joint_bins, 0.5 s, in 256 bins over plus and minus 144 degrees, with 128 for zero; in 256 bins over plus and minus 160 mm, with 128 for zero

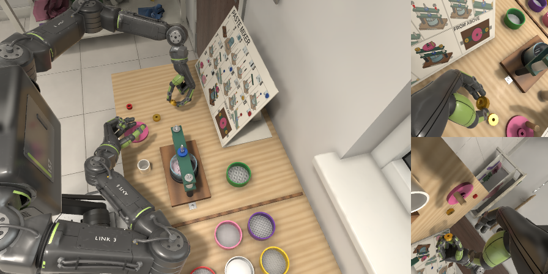R joints 69 18 -112 133 -15 -53 -24, 304 133 129, 84 53 -9, -52 74 -42, 43, tips 15 18 124, 23 76 126, 6 76 126, -10 40 66, -21 39 60. L joints 72 56 -82 82 112 -73 17, 447 241 81, -65 -39 -65, -76 35 55, 24, tips 14 -28 124, 24 -66 125, 6 -67 125, -10 -43 56, -22 -42 51. Torso joints 384. Base. Camera 366 -435 916, 15 51 -85, 97 -26 2

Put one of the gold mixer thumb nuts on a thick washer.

128 128 128 128 128 128 128 115 128 128 128 128 128 128 128 128 128 128 128 128 128 128 128 127 125 127 122 141 119 131 23 128 128 128 128 128 128 128 128 128 128 128 128 128 128 128 127 128 128 128
